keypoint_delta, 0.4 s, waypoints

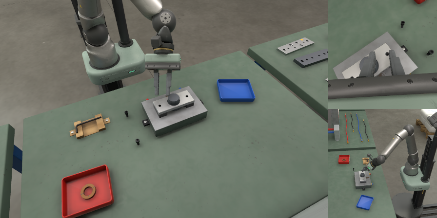R -22 468 456, -5 70 -71, -99 6 13, 26. Camera 1443, -3 77 63, 100 4 0

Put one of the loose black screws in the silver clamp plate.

R419500446503557583507560601
